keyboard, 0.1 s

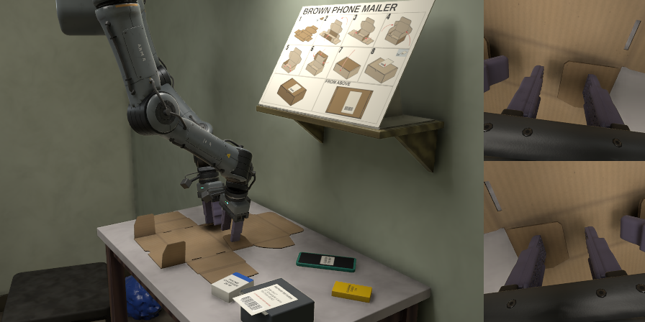R -33 582 1383, -12 97 21, -49 -24 84, 50. L -88 582 1476, 12 97 -21, -49 24 84, 50. Base. Camera 616, 0 25 97, 100 0 0

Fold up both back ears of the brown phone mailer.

R> d3 r13 s7 k1 l1 L> a4 r13 w6 i1
